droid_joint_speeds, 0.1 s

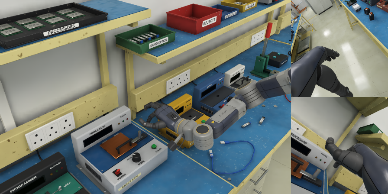R joints 92 47 -96 84 -38 -86 98, 368 -660 155, 0 -74 -67, 0 -67 74, 0, tips 78 77 79, 23 52 126, 4 102 125, -13 103 122, -29 101 104. L joints 20 105 -71 99 -107 94 -95, 471 -10 387, -2 -18 -98, -100 -6 3, 96, tips 15 12 123, 21 -106 124, 4 -106 125, -13 -107 122, -28 -104 102. Torso joints 623. Camera 978 -39 836, -57 -61 -54, -72 70 -2

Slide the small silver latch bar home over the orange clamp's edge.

[-0.11, 0.07, 0.17, 0.74, 0.16, -0.57, -0.54, 1.00, -0.021, -0.003, 0.000, 0.000, 0.000, 0.000, 0.000, 0.000, 0.000, 0.000, 0.000, 0.000, 0.000, 0.000, 0.000, 0.01, 0.00, 0.00, 0.00, 0.00, 0.00, 0.00, 0.00, 0.000, 0.000, 0.000, 0.000, 0.000, 0.000, 0.000, 0.000, 0.000, 0.000, 0.000, 0.000, 0.000, 0.000, 0.000, 0.000]
